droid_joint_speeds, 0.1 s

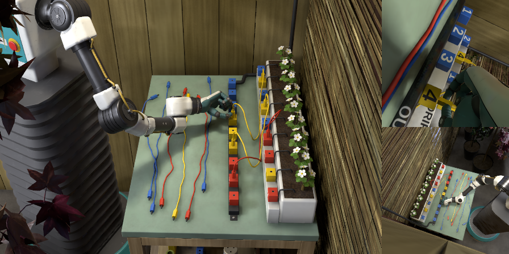R joints -22 35 76 -77 -38 51, 333 -576 65, 13 -95 -28, 99 13 4, 0, tips 14 35 106, 18 56 111, 7 45 63, -10 44 56, -22 42 51. Torso joints 439. Base. Camera -976 -1199 1242, 65 40 -65, 50 -86 -4

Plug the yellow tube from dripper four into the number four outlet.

[0.00, 0.00, 0.00, 0.00, 0.00, 0.00, 1.00, 0.000, 0.000, 0.000, 0.000, 0.000, 0.000, 0.000, 0.000, 0.000, 0.000, 0.000, 0.000, 0.000, 0.000, 0.000, 0.000, 0.000, 0.000, 0.00]
